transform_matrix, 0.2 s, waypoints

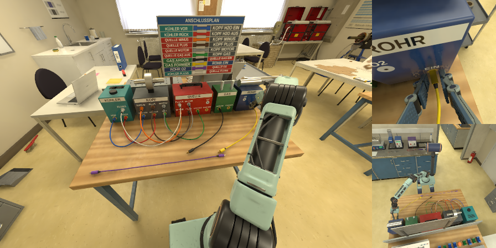R 678 -470 59, 58 -12 -81, 0 -99 14, 25. Base. Head -9 41. Camera 3 122 546, 74 -11 -66, -15 -99 0
matrix: 0.817 -0.001 0.577 0.678 0.082 -0.990 -0.118 -0.470 0.571 0.144 -0.808 0.059; gripper: 0.025
base: 0.000 0.000 0.000
head: -0.151 0.720

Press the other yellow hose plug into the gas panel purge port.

matrix: 0.816 0.000 0.578 0.671 0.083 -0.990 -0.117 -0.468 0.572 0.143 -0.808 0.069
base: 0.000 0.000 0.001
head: -0.148 0.720
